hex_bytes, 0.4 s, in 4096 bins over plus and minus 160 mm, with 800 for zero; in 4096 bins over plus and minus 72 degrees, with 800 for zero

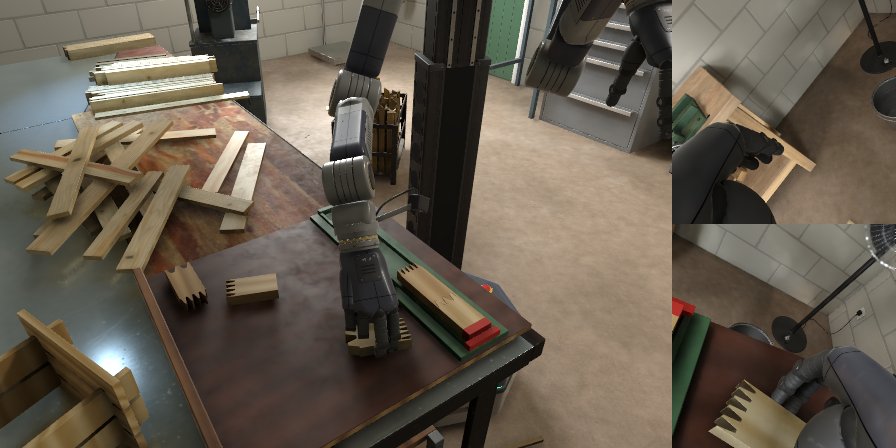R 46 563 529, 0 100 0, 21 0 -98, 43, tips 15 13 125, 24 72 126, 6 71 126, -10 40 66, -21 39 59. L 417 274 660, 0 100 0, -19 0 98, 96, tips 15 12 123, 21 -106 124, 4 -106 125, -13 -107 122, -28 -104 102. Base. Camera 599, -2 56 83, 100 3 0

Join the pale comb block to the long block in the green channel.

800800800800800800B9B8188DC7D67F67B77EA8007B27D68018017DA8058007EE800800800800800800000800800800800800800800800800800800800800800800800800800
